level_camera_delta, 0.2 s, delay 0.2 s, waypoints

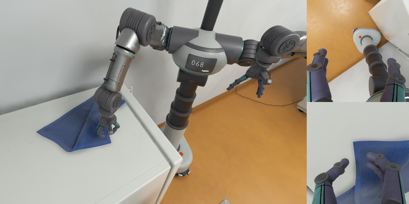R -123 489 317, -10 99 -5, -91 -11 -41, 26, tips 0 -19 96, 8 18 97, -8 18 97. L 339 302 389, 0 100 0, -98 0 20, 83, tips 0 50 96, 8 -49 97, -8 -49 97. Camera 537, 7 70 71, 100 -9 0

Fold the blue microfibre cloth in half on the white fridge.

R500500500500501500499t500500500i500500500m500500500 L500541500
